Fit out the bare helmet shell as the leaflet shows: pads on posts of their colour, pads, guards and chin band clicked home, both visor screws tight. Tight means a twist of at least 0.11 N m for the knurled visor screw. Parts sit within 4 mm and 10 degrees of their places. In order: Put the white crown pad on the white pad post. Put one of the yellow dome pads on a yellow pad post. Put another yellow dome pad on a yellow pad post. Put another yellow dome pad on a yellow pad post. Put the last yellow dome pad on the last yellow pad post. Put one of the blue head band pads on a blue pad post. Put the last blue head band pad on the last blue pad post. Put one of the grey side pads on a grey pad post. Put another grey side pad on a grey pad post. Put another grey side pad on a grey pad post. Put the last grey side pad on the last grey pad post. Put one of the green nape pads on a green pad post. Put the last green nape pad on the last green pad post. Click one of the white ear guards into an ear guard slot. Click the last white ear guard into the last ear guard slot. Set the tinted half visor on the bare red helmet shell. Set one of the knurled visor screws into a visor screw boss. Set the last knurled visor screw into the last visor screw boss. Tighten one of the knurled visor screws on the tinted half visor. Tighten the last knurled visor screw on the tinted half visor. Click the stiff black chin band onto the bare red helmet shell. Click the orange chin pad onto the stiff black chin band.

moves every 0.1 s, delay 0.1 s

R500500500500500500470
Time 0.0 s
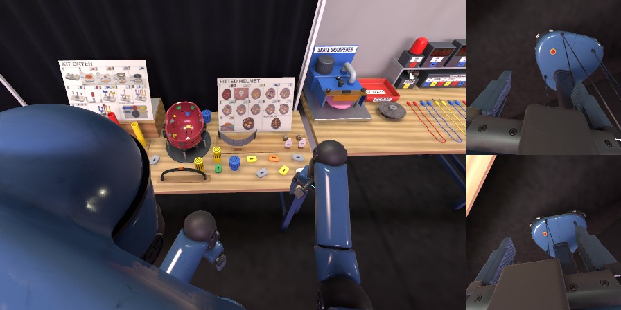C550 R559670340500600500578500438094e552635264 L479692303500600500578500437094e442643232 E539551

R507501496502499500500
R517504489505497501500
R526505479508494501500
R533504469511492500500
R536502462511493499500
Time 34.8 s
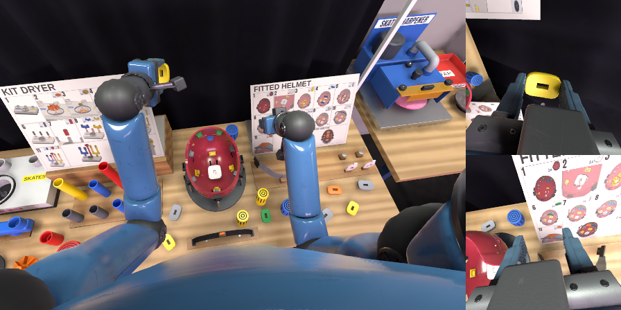C561 R529656366489577563598500517057e548653261 L449609371504550586509414549053e445646275 E492561

R500480499e500480500 L500481499e500481499
R500480500e500480500 L500480500e500480500
R500480500e500480500 L500479500e500480500
R500480500e500480500 L500480500e500480500
R500480500e500480500 L500480500e500480500
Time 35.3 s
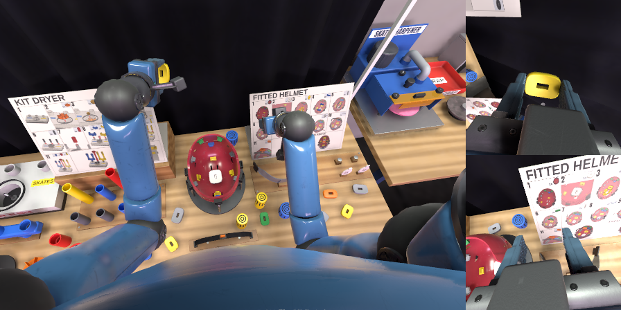C561 R529656366489577563598500518057e548653261 L449609371504550586509414549053e445646274 E492561

R500480500e500480499 L500481500e500480499
R500483499e500480498 L500483499e500481496
R500488499e501482496 L500488499e500484494
R500493500e500489498 L500493500e500491497
L500497500
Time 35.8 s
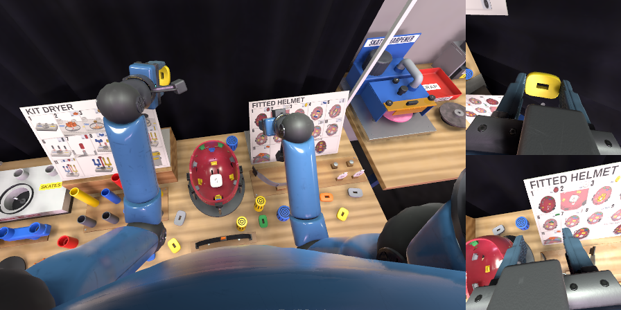C561 R529658366489577563598500517057e548653260 L449611371504550586509414550053e445646273 E492561

hold
hold
hold
hold
L505512501496503502500
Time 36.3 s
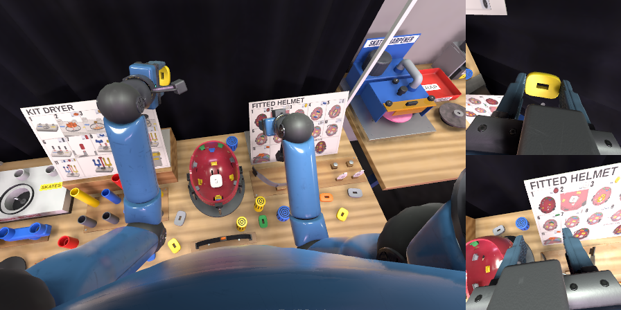C561 R529658366489577563598500517057e548652260 L449611371504550586509414550053e445646273 E492561

L511527501491507505500
L515540496487510506500
L517548490484513506500
L519553484482515506500
L519553479482516506500
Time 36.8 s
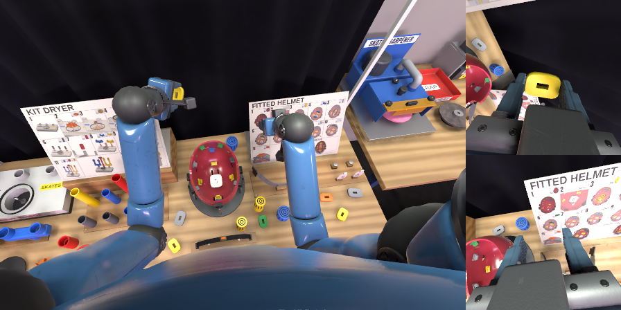C561 R529658366489577563598500517057e548652260 L456630369513568572527428564053e445647270 E492561

L518553476481517505500
L517553475481517505500
L516553475482518506500
L515553475482518506500
L515552476482518505500
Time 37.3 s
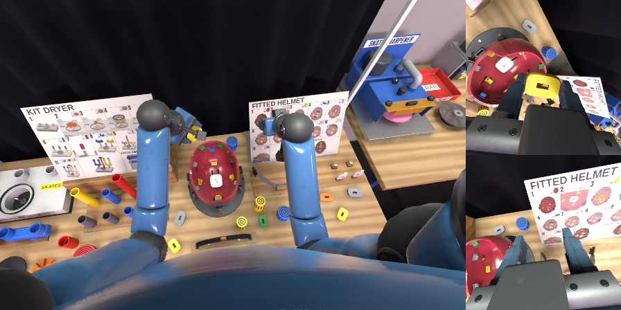C561 R529658366489577563598500517057e548652260 L466661355522590538557457570053e446648265 E492561

L515552476482519505500
L515551476483520505500
L515551477483521505500
L515550477483522504500
L514549476484522504500
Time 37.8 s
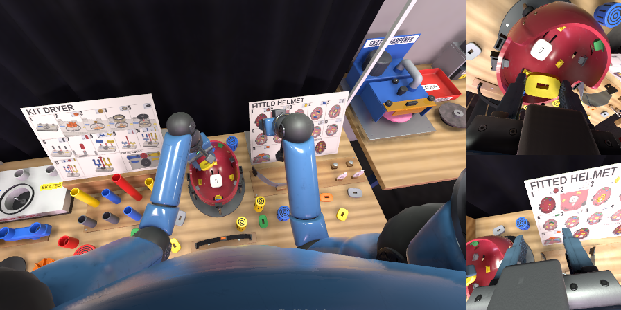C561 R529658366489577563598500517057e548652260 L475690342519598497584485552053e448648266 E492561

L513546477485521503500
L512542479487519502500
L510536482490516501500
L507530485492512501500
L504523490495507500500
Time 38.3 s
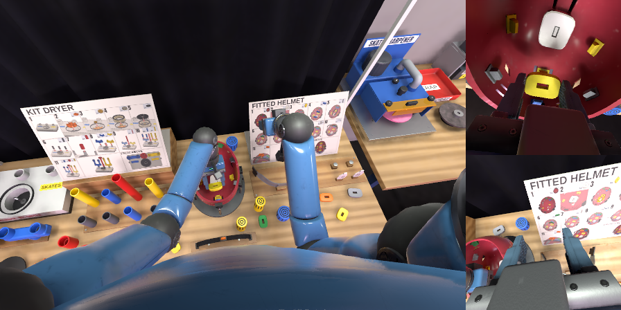C561 R529658366489577563598500517057e548652260 L481714331508594467598499520053e453644274 E492561

L503517494498504500500
L501509497
L500502499
hold
hold
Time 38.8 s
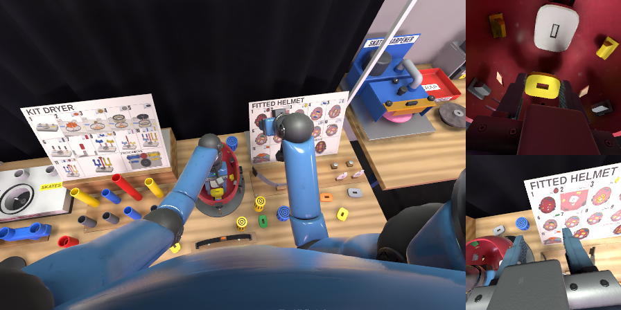C561 R529658366489577563598500517057e548652260 L482720328506593464599500515053e455643276 E492561

L501504497
L502509494
L502510493
L502508495
L501504497
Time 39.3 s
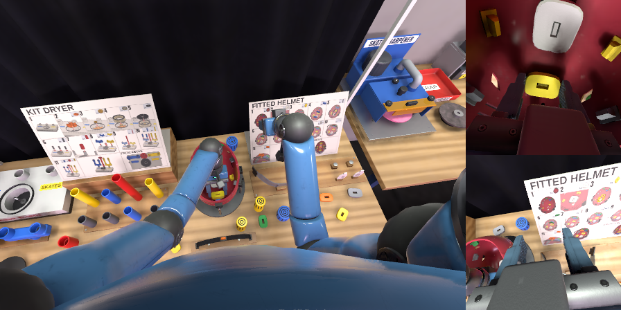C561 R529658366489577563598500517057e548652260 L483724326506593464599500515053e455643275 E492561

hold
L500501498
hold
L500501498500500500510
L500501498500500500506
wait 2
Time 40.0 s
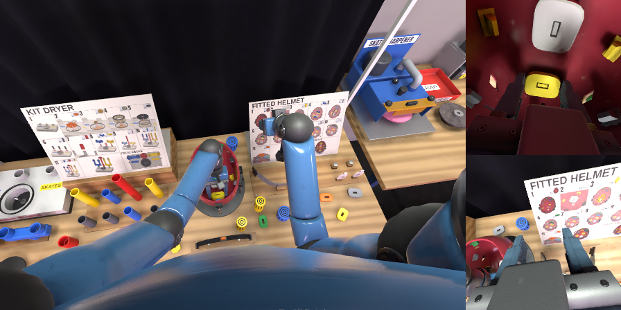C561 R529658366489577563598500517057e548652260 L483724325506593464599500515062e456644275 E492561

hold
hold
L500499501
L500496503
L499493504
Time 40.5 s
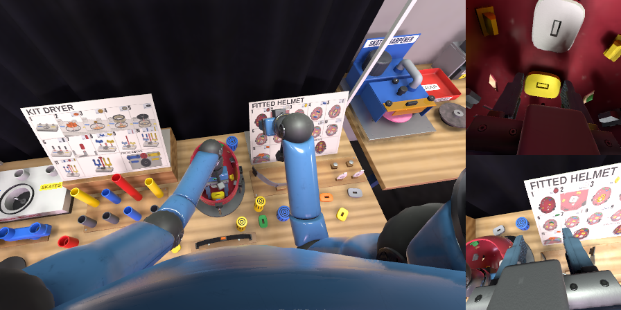C561 R529658366489577563598500517057e548652260 L483724326506593464599500515059e456644275 E492561

L499495503
L500498501
hold
hold
L500500500500500500461
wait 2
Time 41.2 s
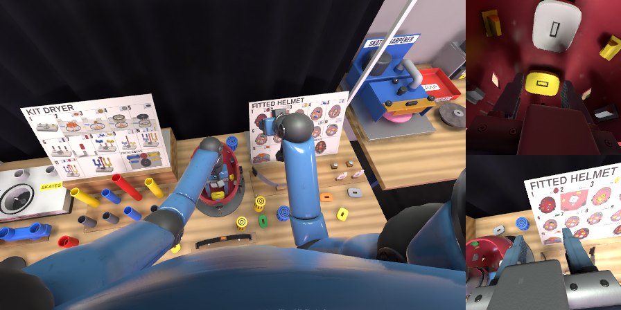C561 R529658366489577563598500517057e548652260 L483723327506593464599500515059e456643276 E492561

hold
hold
hold
L500501499
L500504497499500500500
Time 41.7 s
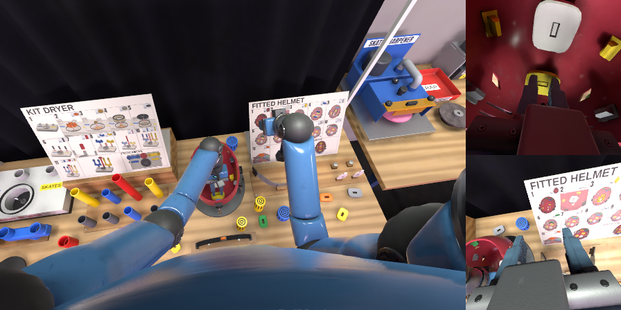C561 R529658366489577563598500517057e548652260 L483723327506593464599500515020e456643276 E492561

L501507495
L501509495
L501512493
R501500500 L501515492
L501518491499500499500
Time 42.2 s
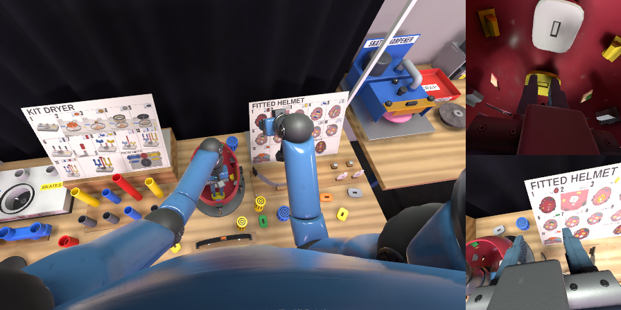C561 R529658366489576563598500517057e548652261 L483724327506593463599500515020e456643277 E492561

L502521489
L502523488
hold
L501521489
L501517491
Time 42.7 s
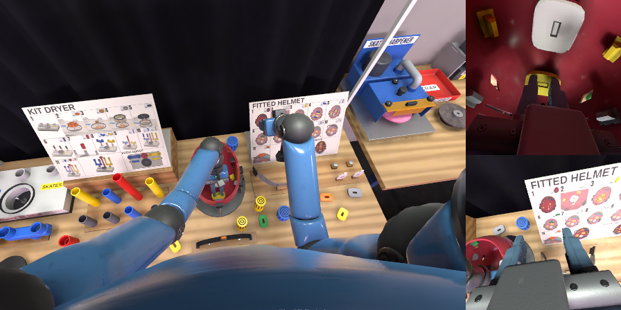C561 R530658366489576564598500517057e549652261 L484724327506592461599500515020e457642279 E492561

L501512494
L501508496
L501504498
L500500500
L500496502
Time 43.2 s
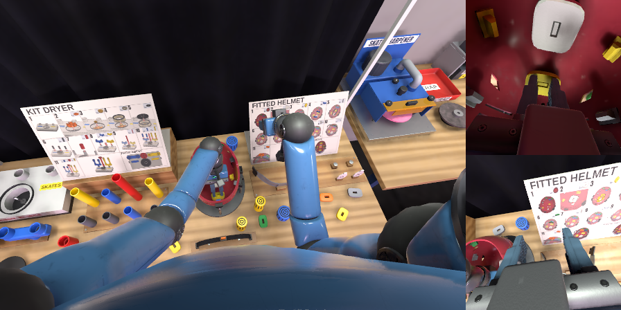C561 R530657366489577563598500517057e548652260 L483723326506592461599500515020e456642278 E492561

L500493503
L500493503
hold
hold
hold
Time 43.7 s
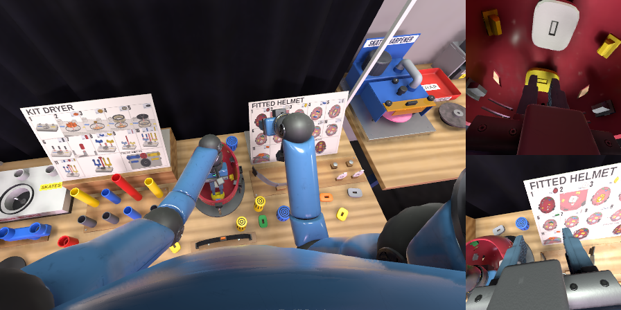C561 R529657366489577563598500517057e548652260 L483721327507592462599499515020e456643277 E492561

hold
R507512497496505503493 L500489502502501500540
R515525493492511506500 L499478504504504499540
R521534486488516508500 L496470504510510497540
R525539478486519509500 L491465502515516496540
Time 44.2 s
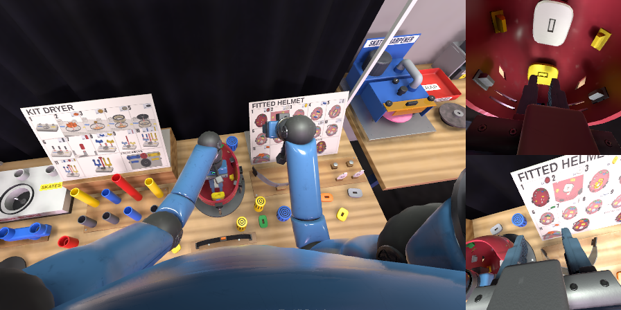C561 R534665364491581558600507506050e549652259 L482715329506594467599497510027e455644274 E492561

R527541471484522510500 L480464495519521498531
R527541467483523509500 L468467488520524500500
R527540465483523507500 L457477481516523502500
R528540465483524505500 L449487477511521503500
R528541466483525504500 L447498473505519502500
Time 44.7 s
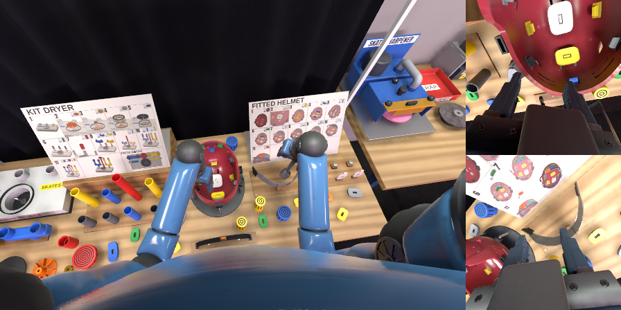C561 R549688347496594533590518460050e550653251 L466698323501600497595499470065e447652251 E492561

R528542467483525505500 L449505470501517502500
R527542469484525505500 L455508469499515501500
R525543470485525505500 L462507469499513499500
R522542474486525506500 L471502472499511499500
R517540479488523507500 L480497477500510500500
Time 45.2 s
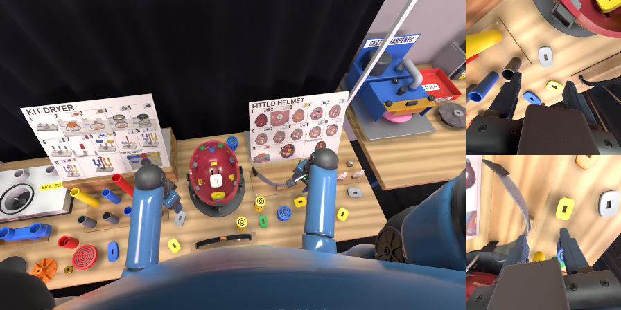C561 R564711329494600504558507419050e549653248 L442700307501600500583499444065e443652229 E492561

R512536484492519506500 L489497487
R509531489494515505500
R505524494496511503500
R502518497498506502500
R500509498500503501500
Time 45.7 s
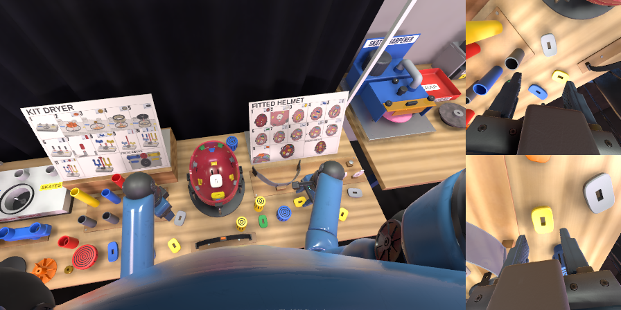C561 R569729322484599494531500405050e550653253 L438699302500600500579500438065e444652223 E492561

R500502499 L500500499
hold
hold
R500510500
R500520500
